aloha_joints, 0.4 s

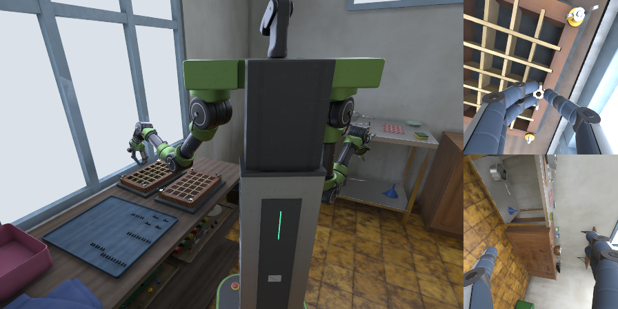R joints 48 2 131 0 -99 0, 429 -605 228, 65 -71 -27, 18 -20 96, 126, tips 0 -75 146, 12 74 147, -12 74 147. L joints 45 36 76 -17 -76 -156, 514 695 104, -1 -2 -100, 34 94 -2, 7, tips 0 12 145, 12 -11 146, -12 -12 146. Torso joints 538. Base. Camera -775 159 721, 92 -1 -40, -1 -100 -1
[0.778, 0.624, 1.329, -0.291, -1.332, -2.715, 0.05, 0.000, 0.012, 0.145, 0.012, -0.011, 0.146, -0.012, -0.012, 0.146, 0.838, 0.041, 2.288, 0.004, -1.736, -0.001, 1.00, 0.000, -0.075, 0.146, 0.012, 0.074, 0.147, -0.012, 0.074, 0.147, 0.538, 0.000, 0.000, 0.000]

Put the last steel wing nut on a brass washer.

[0.777, 0.624, 1.331, -0.292, -1.334, -2.715, 0.00, 0.000, 0.007, 0.144, 0.012, -0.008, 0.144, -0.012, -0.008, 0.145, 0.838, 0.042, 2.287, 0.005, -1.736, -0.001, 1.00, 0.000, -0.075, 0.146, 0.012, 0.074, 0.147, -0.012, 0.074, 0.147, 0.538, 0.075, -0.041, -0.004]
